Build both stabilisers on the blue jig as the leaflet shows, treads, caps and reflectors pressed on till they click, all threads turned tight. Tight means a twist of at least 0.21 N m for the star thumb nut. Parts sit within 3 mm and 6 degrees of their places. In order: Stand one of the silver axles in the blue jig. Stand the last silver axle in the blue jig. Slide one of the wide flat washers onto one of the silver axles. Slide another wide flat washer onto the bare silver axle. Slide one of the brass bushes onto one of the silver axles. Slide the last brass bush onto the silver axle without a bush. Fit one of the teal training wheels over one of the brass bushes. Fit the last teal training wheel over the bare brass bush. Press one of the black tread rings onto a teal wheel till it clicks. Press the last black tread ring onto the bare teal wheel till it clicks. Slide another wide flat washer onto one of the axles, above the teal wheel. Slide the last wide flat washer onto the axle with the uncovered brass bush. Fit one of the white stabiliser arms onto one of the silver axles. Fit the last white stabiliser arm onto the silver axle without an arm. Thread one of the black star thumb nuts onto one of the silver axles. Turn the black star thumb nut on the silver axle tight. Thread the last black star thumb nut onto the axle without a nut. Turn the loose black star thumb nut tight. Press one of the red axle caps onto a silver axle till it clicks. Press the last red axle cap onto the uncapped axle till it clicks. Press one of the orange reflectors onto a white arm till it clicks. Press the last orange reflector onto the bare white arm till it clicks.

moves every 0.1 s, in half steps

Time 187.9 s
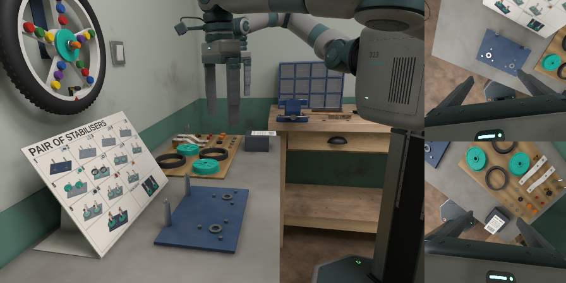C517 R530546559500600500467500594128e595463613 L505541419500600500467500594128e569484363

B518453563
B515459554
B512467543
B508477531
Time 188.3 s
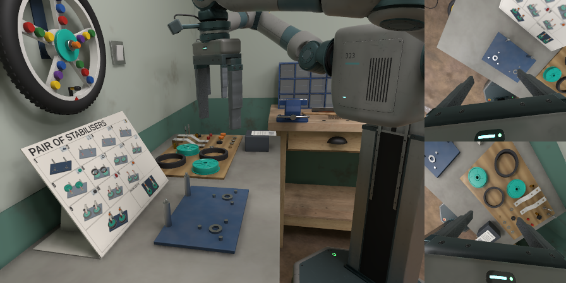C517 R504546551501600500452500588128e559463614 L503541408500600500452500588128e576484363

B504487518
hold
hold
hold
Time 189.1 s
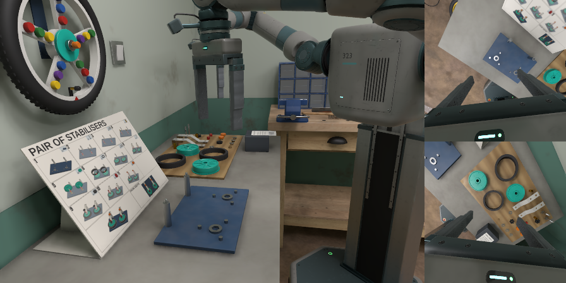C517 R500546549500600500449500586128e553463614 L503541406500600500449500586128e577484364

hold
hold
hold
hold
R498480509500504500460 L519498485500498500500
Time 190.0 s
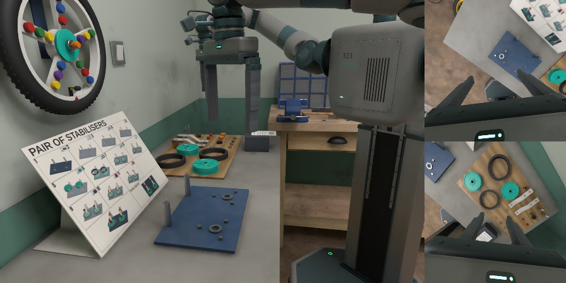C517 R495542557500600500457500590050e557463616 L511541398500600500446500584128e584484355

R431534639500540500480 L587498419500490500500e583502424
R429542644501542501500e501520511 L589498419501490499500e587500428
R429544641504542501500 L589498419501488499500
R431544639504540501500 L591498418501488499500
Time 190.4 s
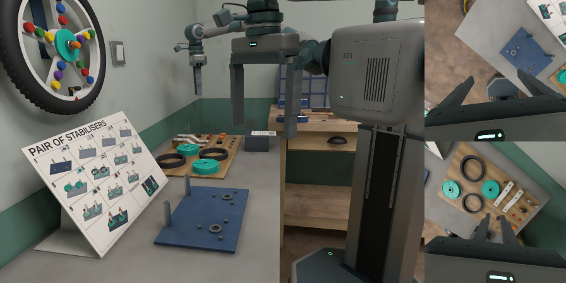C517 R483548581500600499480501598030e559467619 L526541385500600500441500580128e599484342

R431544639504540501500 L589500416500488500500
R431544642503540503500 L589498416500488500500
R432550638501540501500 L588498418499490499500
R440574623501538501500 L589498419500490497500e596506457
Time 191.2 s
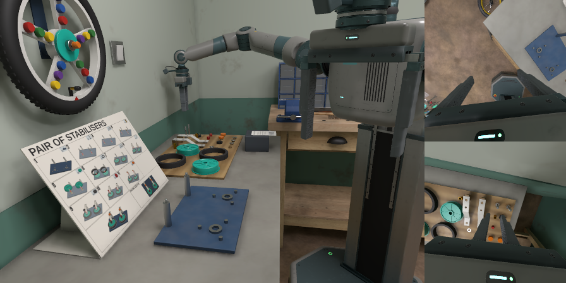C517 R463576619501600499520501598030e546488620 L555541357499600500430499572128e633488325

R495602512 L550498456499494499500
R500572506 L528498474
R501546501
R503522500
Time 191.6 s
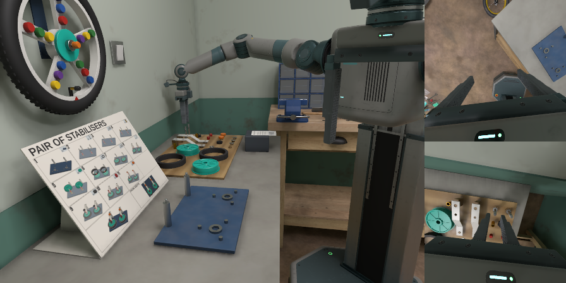C517 R463590621500600499523500597030e544495620 L561541351500600500429500570128e640490323

hold
R503500500
hold
hold
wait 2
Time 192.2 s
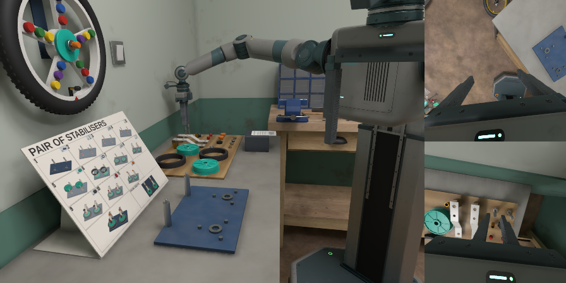C517 R462592621500600500523500597030e543496620 L561541351500600500429500570128e640490323

R504496498 L506498500
R506494497 L507498498
hold
hold
R503496500
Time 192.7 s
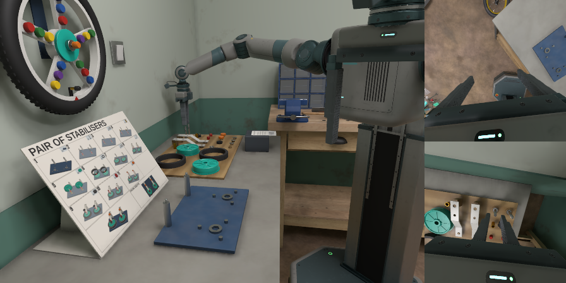C517 R463591620500600500523500597030e544495620 L561541351500600500429500570128e640490323

hold
hold
R501510501
R501522501
R501536501
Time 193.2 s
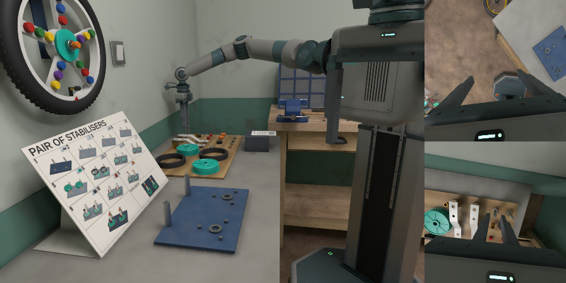C517 R463594621500600500523500597030e543497620 L561541351500600500429500570128e640490323

R501538501
R503536500
R501528499
hold
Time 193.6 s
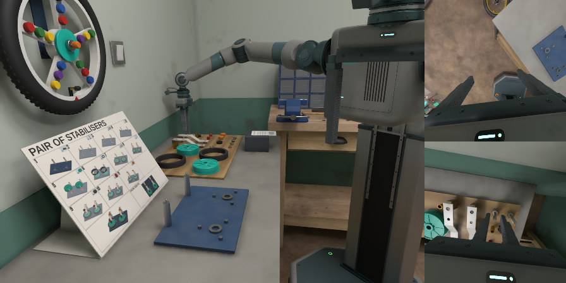C517 R462600621500600500523500597030e542500620 L561541351500600500429500570128e640490323

R503504500
hold
R503498500500500500470
R503498500
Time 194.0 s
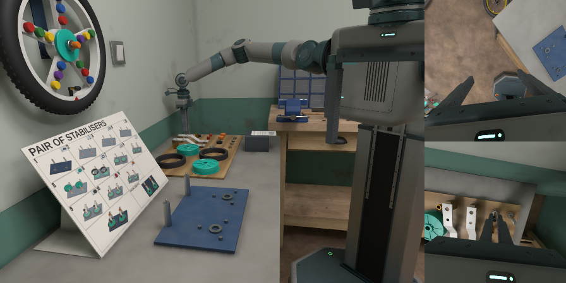C517 R462601621500600500523500597009e542501620 L561541351500600500429500570128e640490323

hold
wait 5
R503474500
R503448497
R506410484e511446499
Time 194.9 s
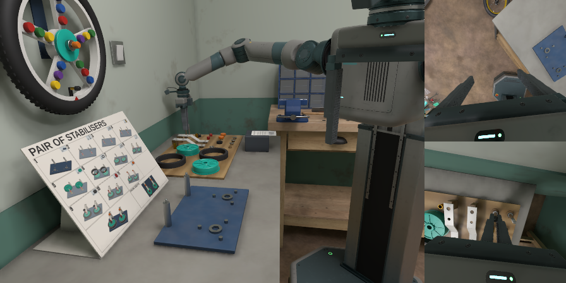C517 R462599621500600500523500597008e542499620 L561541351500600500429500570128e640490323

R509390463e517436499
R517402421
R522432383500500500500
R527466357
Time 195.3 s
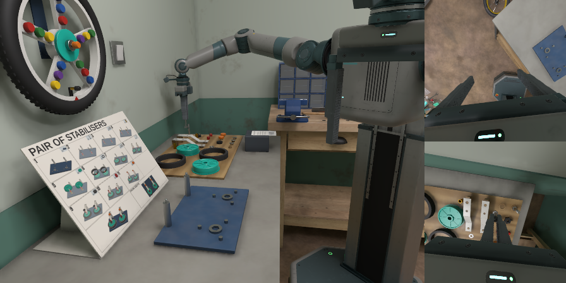C517 R464583613500600500523500597008e545488620 L562541351500600500429500570128e640490323

R529486348
R530494344
R530496344
R528498358
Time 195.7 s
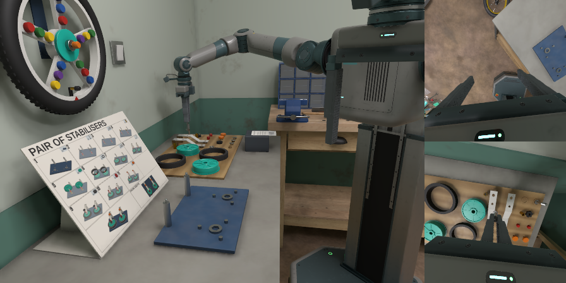C517 R469580583500600501523499597008e543490619 L561541351500600500429500570128e640490323

R525498374
R523498388
R520498400e465678482
R519498407e459678465
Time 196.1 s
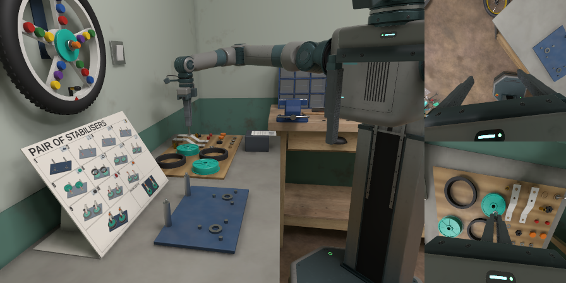C517 R472580563500600500523500597008e538509618 L561541351500600500429500570128e640490323

R518498408
R522498393
R525498368
R527496351e421594396
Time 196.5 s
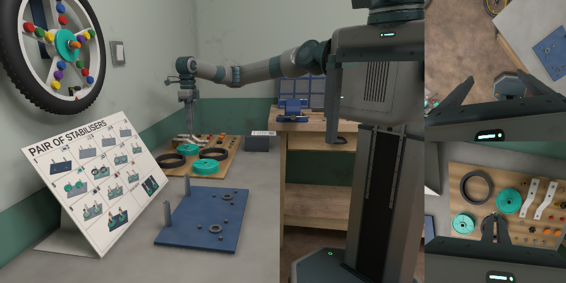C517 R476581545500600500523500597008e529534608 L561541351500600499429500570128e640490323

R529496343e418548396
R529496343e420510403
R530496344e421488402
R530496344e423476401
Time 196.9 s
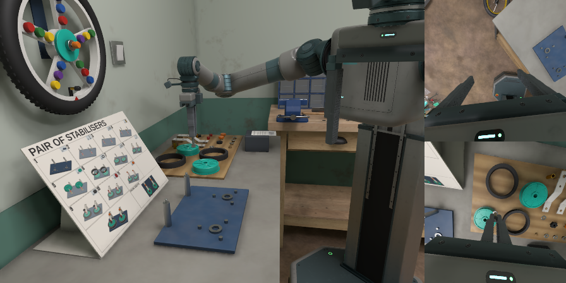C517 R479581522500600501523499597008e515539590 L561541351500600500429500570128e640489323

R530496344e424464393
R530498344e428454392
R530498344e433454380
R529498346e441462374
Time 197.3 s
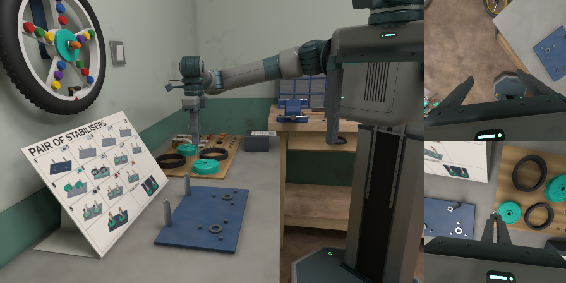C517 R485580491500600501523499597008e502532571 L561541351500600500429500570128e640489323

R529498346e449476362
R529498346e457476356
R529498346e466478353
R529498346e477488350
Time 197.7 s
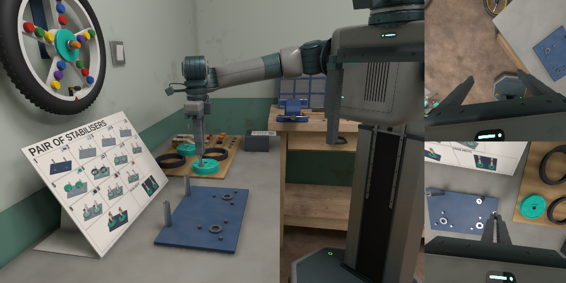C517 R489580465500600501523499597008e494528548 L561541351500600500429500570128e640489323

R529498346e487494348
R530498344
R530498344
R529500346
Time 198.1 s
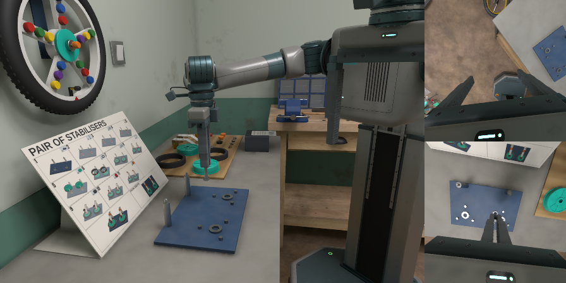C517 R494580438500600501523499597008e493527521 L562541351500600500429500570128e640489323

R528504347
R525516359
R523530376
R515540411
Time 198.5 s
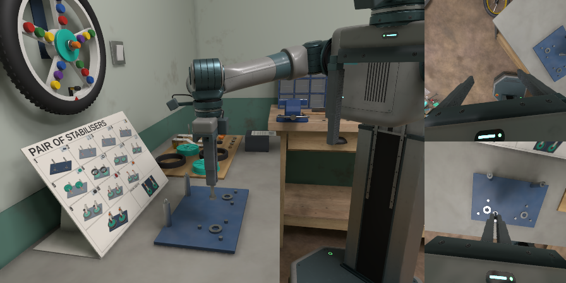C517 R498582415500600501523499597008e498527496 L562541350500600500429500570128e640489323

R510546450
R503546481e512522481
R500544497e506520497
R500538503
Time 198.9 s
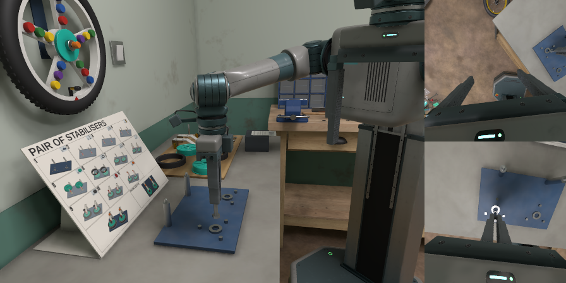C517 R499591406500600500523500597008e501531491 L562541351500600500429500570128e640489323

R500534503
R500524503
hold
hold
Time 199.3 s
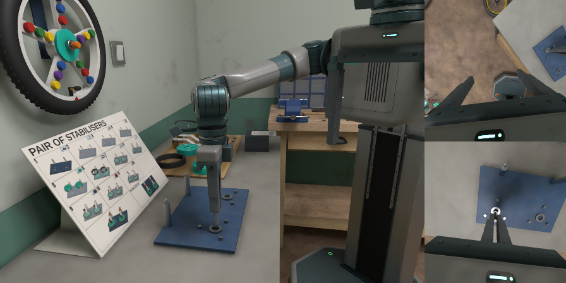C517 R499596406500600500523500597008e501533491 L562541350500600500429500570128e641489323

hold
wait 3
R500498506
hold
hold
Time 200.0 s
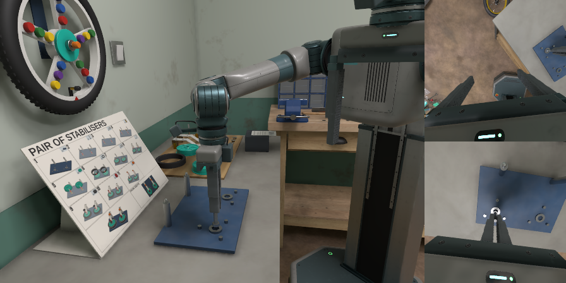C517 R499596406500600500523500597008e501533491 L562541350500600500429500570128e641489323

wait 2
R500500503
R500502503
R497504503
R497504503
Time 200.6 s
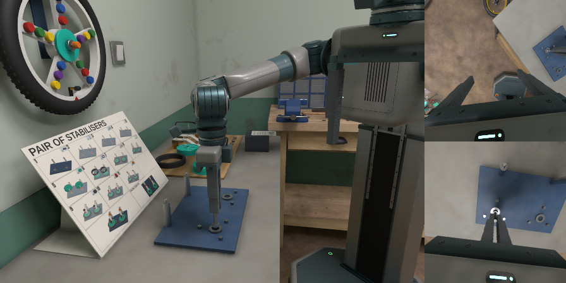C517 R499596406500600500523500597008e501534491 L562541351500600500429500570128e641489323

R497506503
R500508503
R500510503
R500512503
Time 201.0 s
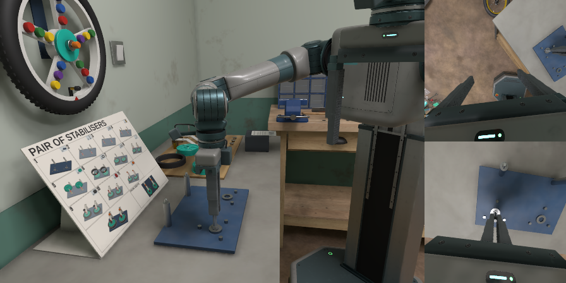C517 R498598406500600500523500597008e501535491 L562541351500600500429500570128e641489323

R500512503
R500512503
R500508503
R500498503
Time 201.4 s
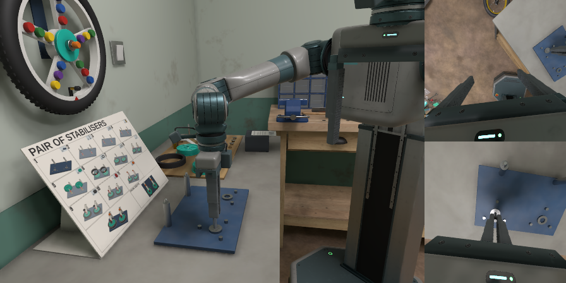C517 R498600406500600500523500597008e502536491 L562541351500600500429500570128e641489323

hold
hold
hold
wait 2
R500498503500500500516
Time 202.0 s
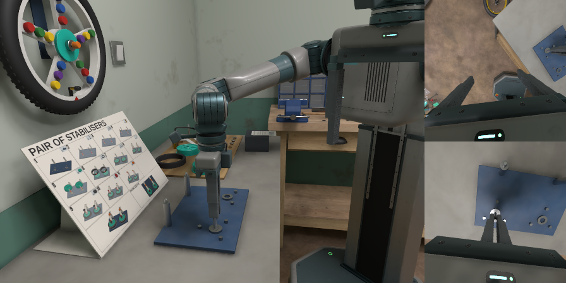C517 R498600406500600500523500597009e502536491 L562541351500600500429500570128e640489323

hold
hold
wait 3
R501496501
R501478501
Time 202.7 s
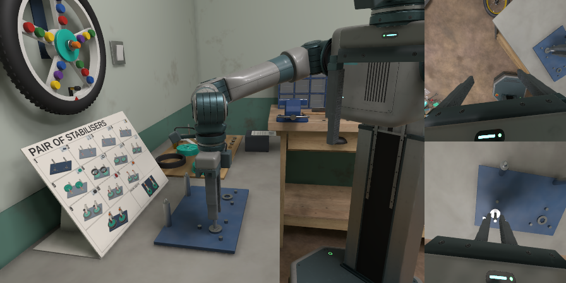C517 R498600406500600500523500597024e502536491 L562541351500600500429500570128e641489323

R500456506
R497432530
R493422564500500500506
R487434604
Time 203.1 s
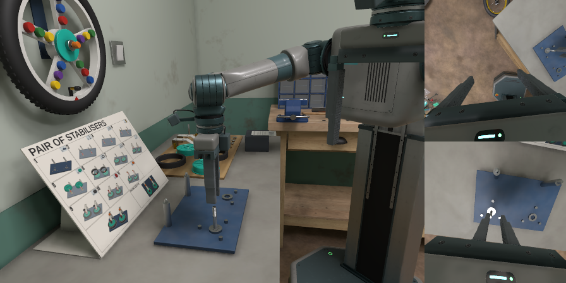C517 R498590410500600500523500597030e499531495 L562541350500600500429500570128e640489323

R481458634e465486622
R478480653e470496640
R478492658e478498650
R480496660
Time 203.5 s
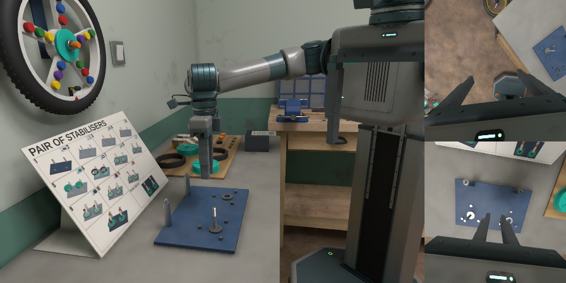C517 R494585437499600500523501597030e494530518 L562541351500600500429500570128e641489323

R481498661
R480498660
R480500660
R480500660
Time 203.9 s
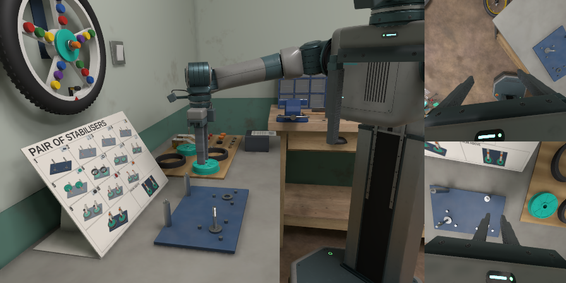C517 R490585464500600500523500597030e494530545 L562541351500600500429500570128e641490323

R480500660
R480498660
R480498660e551476646
R480498660e558468639
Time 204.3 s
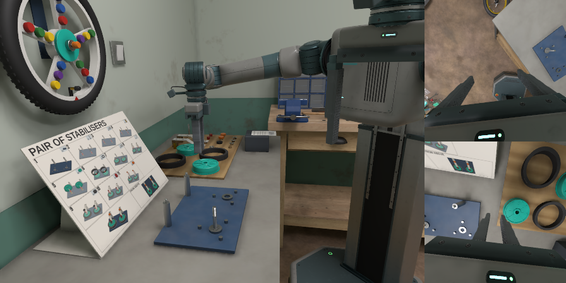C517 R486585491500600500523500597030e501527571 L562541351500600500429500570128e641490323

R480496657
R480498657
R480498657
R480498657
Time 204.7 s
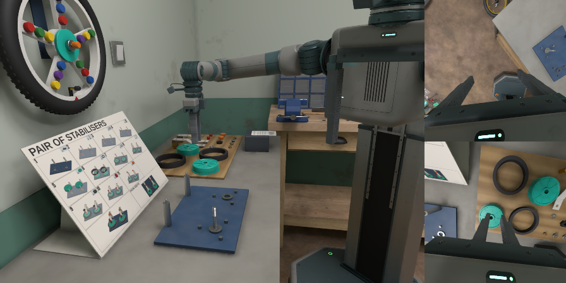C517 R483585515500600500523500597030e514522594 L562541351500600500429500570128e640490323

R480496657
R480496657
R480496657
R480496657
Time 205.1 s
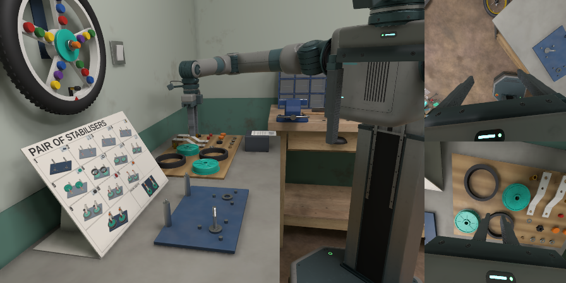C517 R478585545500600500523500597030e529515611 L561541351500600500429500570128e640490323

R480496657
R481496655
R481496655
R480496657
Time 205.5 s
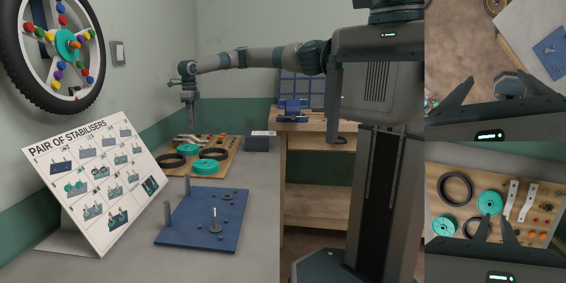C517 R475584568500600500523500597030e542509621 L561541351500600500429500570128e640490323

R480498657
R480496657501502501500e539484522
R481496655e535492518
R481496655
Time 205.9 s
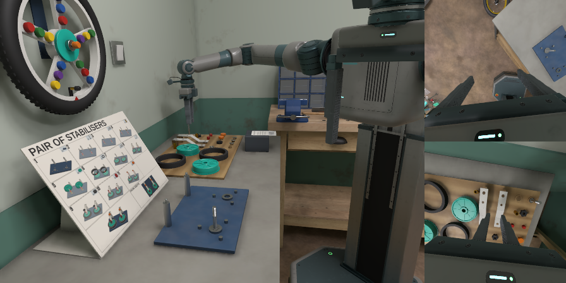C517 R471584599500600499523500597030e550505625 L561541351500600500429500570128e640490323

R482498657
R481502652
R482508645
R485518621
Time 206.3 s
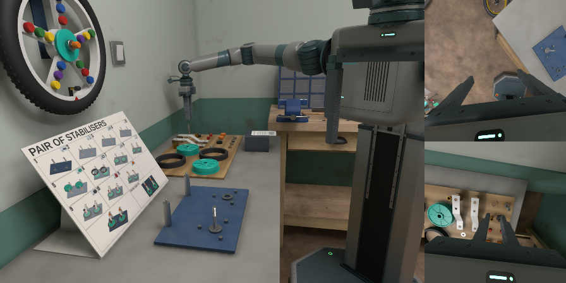C517 R467585625500600499523501597030e552505626 L561541351500600500429500570128e640490323

R489530593
R494532554
R498530526
R500518508
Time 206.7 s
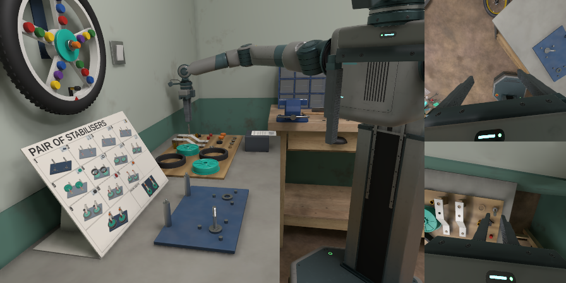C517 R466591634500600500523500597030e549506624 L561541351500600500429500570128e640490323

hold
hold
hold
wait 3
R504496496
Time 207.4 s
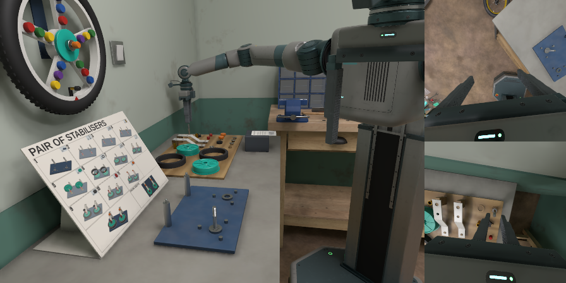C517 R466592634500600500524500597030e549506624 L561541351500600500429500570128e640490323

hold
R504496496
hold
hold
hold
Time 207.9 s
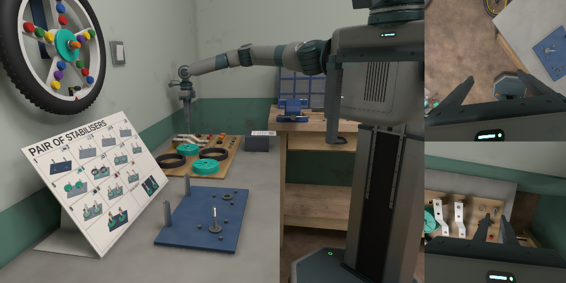C517 R466592634500600500524500597030e549506625 L561541351500600500429500570128e640490323

R503510500
R503524500
R501536499
R500538500
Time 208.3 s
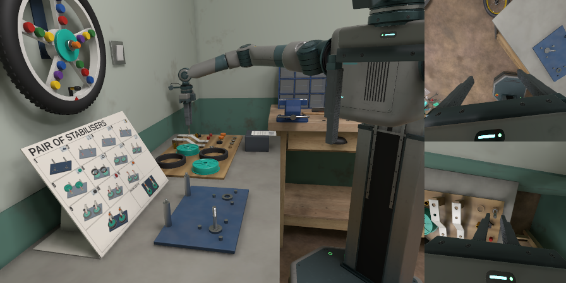C517 R466595634500600500524500597030e548507624 L561541351500600500429500570128e640490323

R501534499
R503526500
R503514500
hold
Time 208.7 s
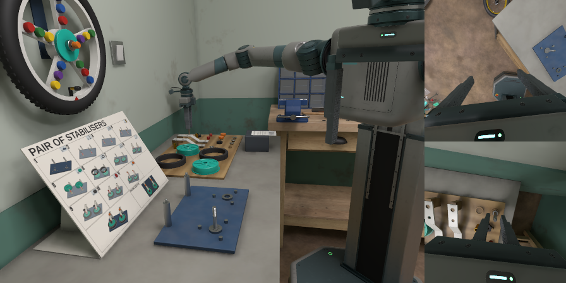C517 R466601634500600500523500597030e547508623 L561541351500600500429500570128e640490323

hold
R503498500
R503498500500500500470
hold
hold
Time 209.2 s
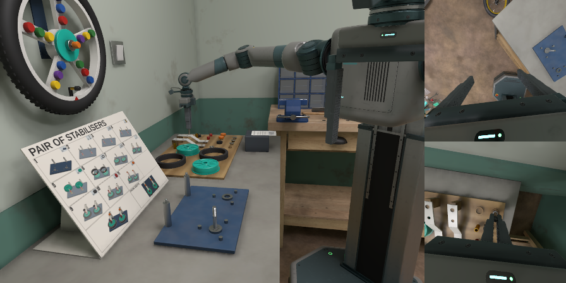C517 R466601634500600500523500597008e547508623 L561541351500600500429500570128e640490323

hold
hold
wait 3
R503474500
R503446497
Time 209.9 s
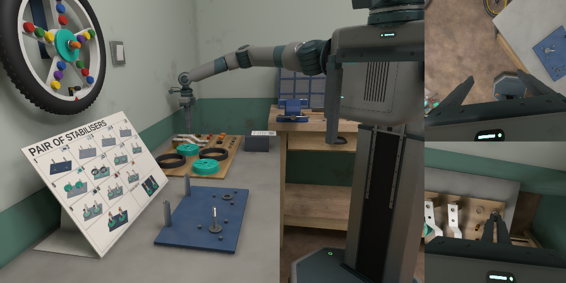C517 R466600634500600500523500597008e547508623 L561541351500600500429500570128e640490323

R506410484
R512392463
R520406421
R530434384e526492513
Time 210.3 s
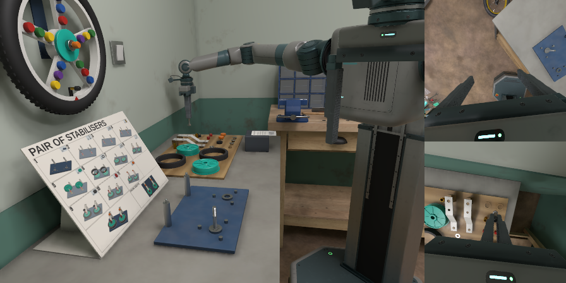C517 R468583626500600501524500597008e552504626 L562541351500600500429500570128e640490323

R535466357
R538484348
R539494344
R539498344
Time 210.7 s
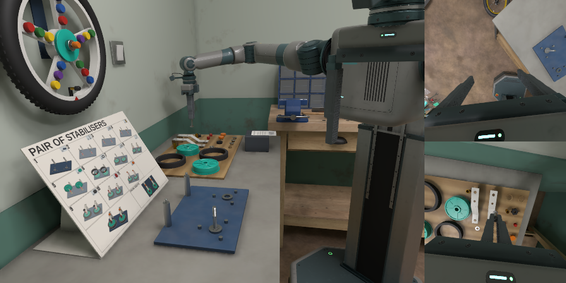C517 R473581604500600501524499597008e554503627 L561541351500600500429500570128e640490323

R540500342
R540500342
R539500341
R539498341
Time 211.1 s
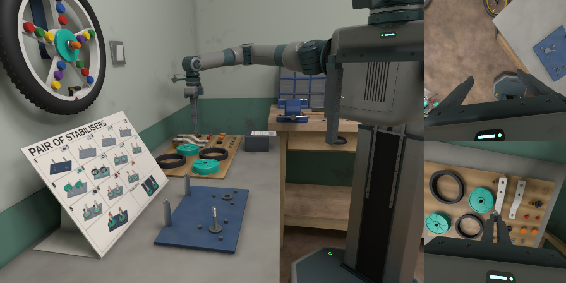C517 R479581577500600501524499597008e549505625 L561541351500600500429500570128e640490323

R539498341
R540498342
R539498344
R539498344
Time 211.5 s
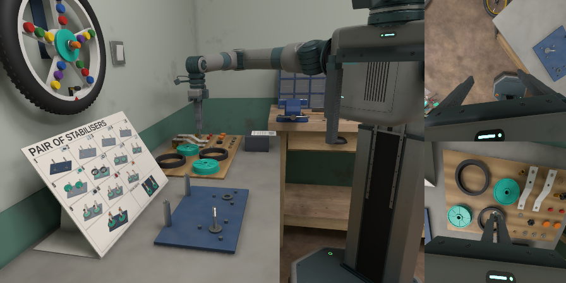C517 R485581550500600501524499597008e537511617 L561541351500600500429500570128e640489323

R539498344e405544423
R539498344e403544410
R538496345e403542399
R539496347e404540386
